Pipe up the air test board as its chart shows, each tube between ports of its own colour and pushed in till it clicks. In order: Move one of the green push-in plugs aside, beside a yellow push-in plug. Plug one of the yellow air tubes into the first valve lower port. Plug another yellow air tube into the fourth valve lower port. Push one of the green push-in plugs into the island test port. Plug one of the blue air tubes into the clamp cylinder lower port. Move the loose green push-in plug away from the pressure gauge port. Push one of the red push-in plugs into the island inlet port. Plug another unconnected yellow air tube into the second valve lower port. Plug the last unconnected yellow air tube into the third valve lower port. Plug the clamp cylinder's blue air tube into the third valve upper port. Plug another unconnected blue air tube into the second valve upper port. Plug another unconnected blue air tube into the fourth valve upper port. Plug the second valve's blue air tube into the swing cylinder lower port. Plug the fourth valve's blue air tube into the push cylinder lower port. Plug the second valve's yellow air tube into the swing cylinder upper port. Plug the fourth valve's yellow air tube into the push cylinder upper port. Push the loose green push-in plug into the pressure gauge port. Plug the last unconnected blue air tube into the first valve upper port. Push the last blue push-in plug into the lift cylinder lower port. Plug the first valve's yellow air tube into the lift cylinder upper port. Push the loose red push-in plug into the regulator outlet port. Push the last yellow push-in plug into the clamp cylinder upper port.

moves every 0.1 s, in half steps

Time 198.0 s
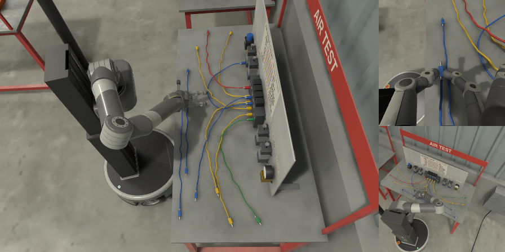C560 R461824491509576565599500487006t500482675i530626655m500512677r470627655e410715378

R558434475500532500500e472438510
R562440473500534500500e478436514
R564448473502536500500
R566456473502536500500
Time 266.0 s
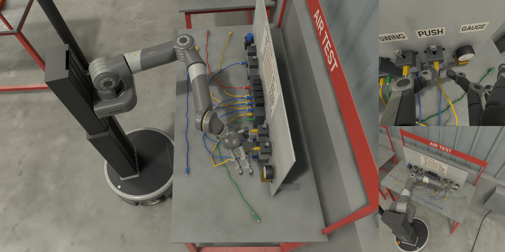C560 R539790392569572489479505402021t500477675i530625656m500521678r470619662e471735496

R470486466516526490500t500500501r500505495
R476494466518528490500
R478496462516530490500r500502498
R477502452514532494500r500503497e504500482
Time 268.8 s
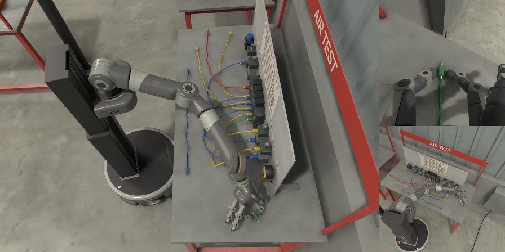C560 R544833328531576443412500453021t500477676i530625656m500521678r470625657e471765451

R502516498
R500510502
R500510500500498500500t500499500
hold
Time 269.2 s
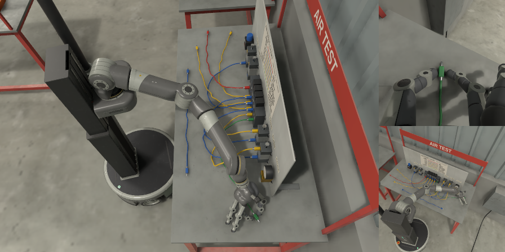C560 R544834328532575442412500452020t500478676i530625656m500521678r470625657e470766450

hold
R500508502t500503501m500496500
Rt500504501m500495500
Rm500495500
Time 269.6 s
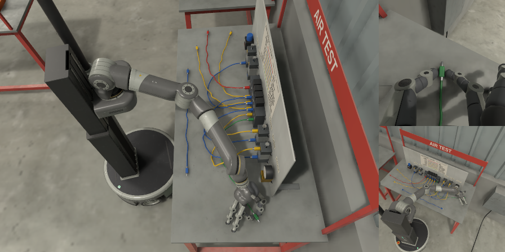C560 R544834328532575442412500452015t500479676i530625656m500517678r470625656e470766450

Rt500505500m500495500
Rt500506500m500495500
Rt500506500m500498500
Rt500512495i500497503m500483492r500497503
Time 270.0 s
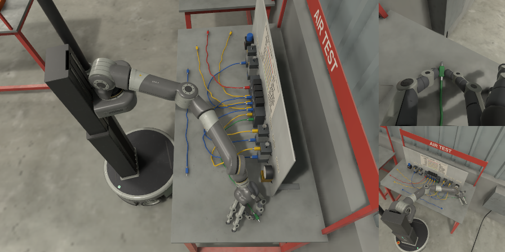C560 R544834328532575442412501452010t500481677i530625657m500515679r470625657e470766450

Rt500523488i500493506m500466481r500493506
Rt500531482i500493506m500455470r500493506
Ri500492506m500456471r500493506
Rt500529484i500492506m500455471r500492506
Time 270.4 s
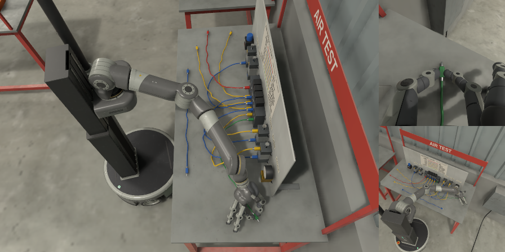C560 R544834328531575442412500452006t500484675i530618663m500514677r470622659e470766450

Ri500492506
Ri500492505r500492506
Ri500508493r500505496
Ri500516487r500508492
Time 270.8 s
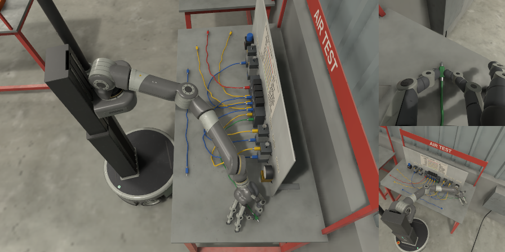C560 R544834328531575442412499452006t500484675i530614665m500514678r470623658e470766450

Ri500514489r500511489
Ri500507494r500505495
Ri500503497r500502498
Rr500499501
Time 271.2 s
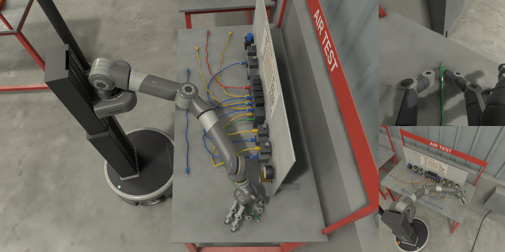C560 R544834328532575442412500452006t500484675i530625656m500514678r470628654e470766450

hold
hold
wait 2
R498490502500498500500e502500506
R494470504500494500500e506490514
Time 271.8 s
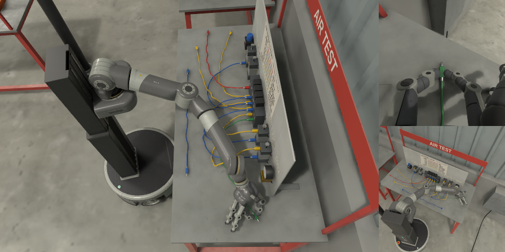C560 R543833328533575443413500451006t500484675i530626655m500514678r470626656e470766451

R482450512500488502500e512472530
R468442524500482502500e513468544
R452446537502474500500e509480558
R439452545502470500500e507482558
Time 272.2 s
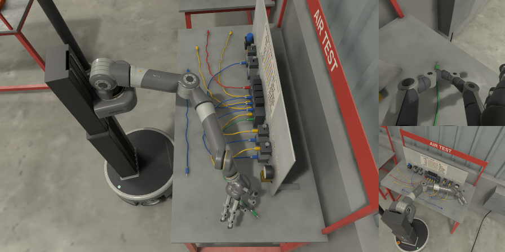C560 R535821334541575449422500437000t500489673i530626655m500505674r470626656e473761461

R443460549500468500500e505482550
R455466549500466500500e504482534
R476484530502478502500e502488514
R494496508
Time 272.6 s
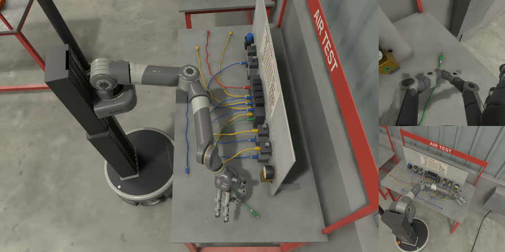C560 R527815343550575457435500424000t500489673i530626655m500505674r470626656e474758469

hold
R500500500
R500500500500500500500t500513493i500499502m500473483r500499501
R506508496500502500500t500486503m500517504
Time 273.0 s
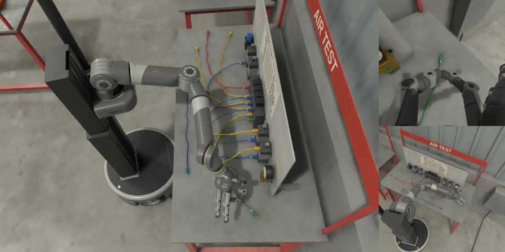C560 R527815343550576457435500424000t500489673i530627655m500505674r470626656e474757469

R516518490500506500500m500518504
R524526486500512500500t500488502r500499501
R530530484500514500500
R528528484500512498500m500502501
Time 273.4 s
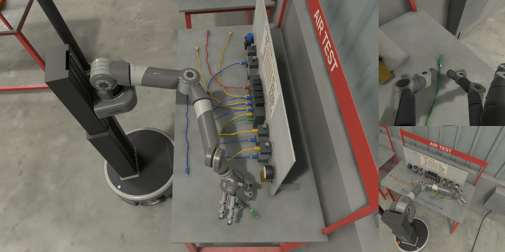C560 R533821339546576454429500430023t500476675i530625657m500522678r470625657e473759466

R522524486498510498500t500500501
R512514492498506500500t500501500
Rt500501500
R500500500
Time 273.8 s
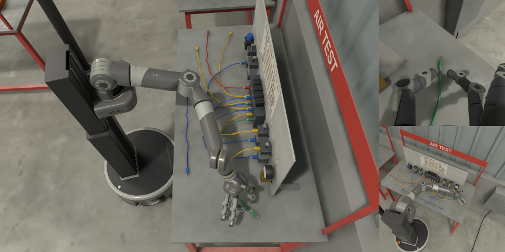C560 R535824337544575452426500432023t500476676i530624657m500522678r470625657e473761464

Rt500501500m500499499
hold
R508506494m500499500
R516514484500502500500e496512478
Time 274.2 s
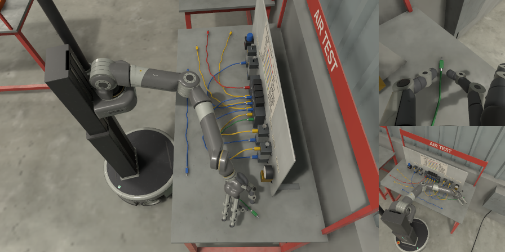C560 R537825337544575452426500432021t500476676i530624657m500521678r470625657e473761463

R520524478e494516470
R522532478e494516464
R518534482
R512532488500502498500
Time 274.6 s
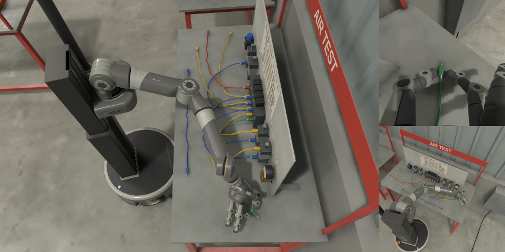C560 R541832332544576451426500433021t500477676i530624657m500521678r470625657e472764456

R508526496
R504518498
R500510498r500499501
Rr500499501
hold
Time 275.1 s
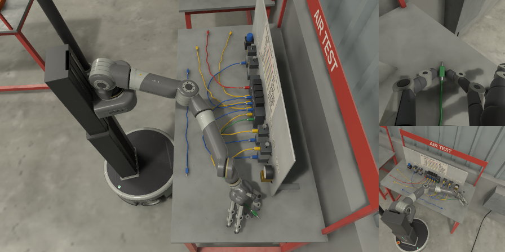C560 R542834332544575451425500434021t500477675i530624657m500521678r470625657e471766454

hold
Rt500504501m500495500r500499500
hold
Rt500504500m500495500
Rt500506500m500494500r500501499
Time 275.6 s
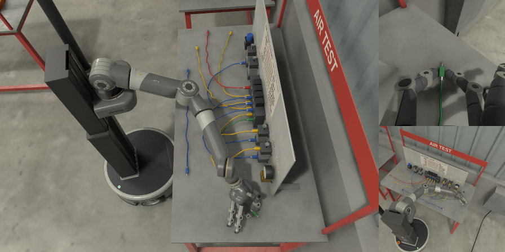C560 R542834332544575451425500434015t500479676i530624657m500517678r470623658e471766454

Rt500506500m500494500
Rt500506500m500498500
Rt500509496i500499501m500487494r500501499
Rt500520490i500496503m500469483r500498502
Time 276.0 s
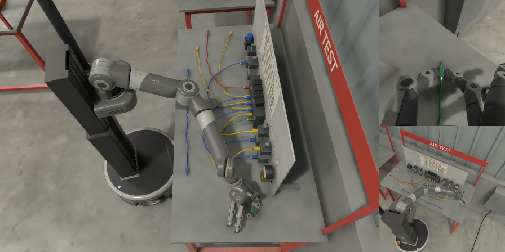C560 R542834332544575451425500434010t500481677i530624657m500514679r470623659e471766454

Rt500530483i500492507m500456471r500494505
Ri500492506m500456471r500490508
Rt500530484i500492506m500455471
Rt500529485i500492506r500492506
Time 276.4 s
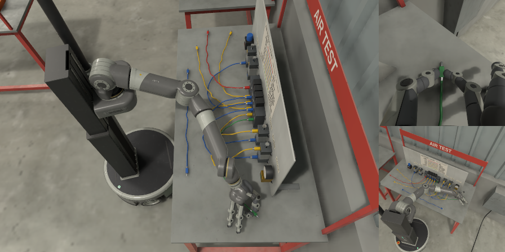C560 R542834331543575450425499434006t500483675i530615665m500513678r470621660e471766454

Ri500492505r500492506
Ri500492505
Ri500493504
Ri500513491r500507494
